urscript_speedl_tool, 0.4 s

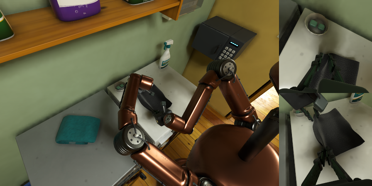R 159 808 448, -20 76 61, 87 -15 47, 6. L 34 814 629, -16 88 44, 72 -20 66, 25. Camera 842, 5 80 60, 100 -7 0

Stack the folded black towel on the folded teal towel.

speedl(in_tool([0.000, 0.000, 0.000, 0.00, 0.00, 0.00]), a=5) # right
rq_move(248) # right
speedl(in_tool([-0.001, 0.008, 0.001, -0.06, 0.01, -0.03]), a=5) # left
rq_move(225) # left
